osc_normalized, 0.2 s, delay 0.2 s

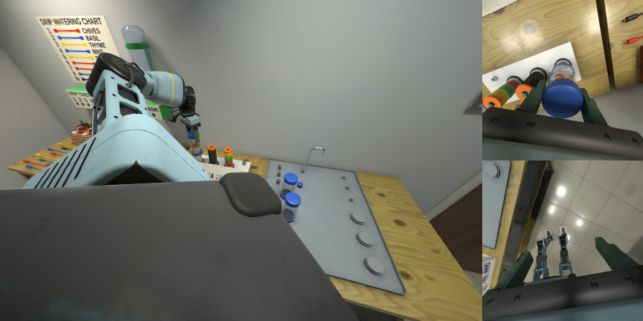R 325 -168 348, 0 0 -100, 0 -100 0, 110. L 182 809 188, 1 -1 -100, -33 94 -1, 57. Base. Head 66 39. Camera 115 78 608, 32 71 -63, 91 -41 0

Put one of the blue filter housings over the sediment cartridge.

[0.000, 0.000, 0.000, 0.000, 0.000, 0.000, -1.00, 0.001, 0.000, -0.072, 0.000, 0.000, 0.000, 0.11, 0.000, 0.000, 0.000, 0.000, 0.000]
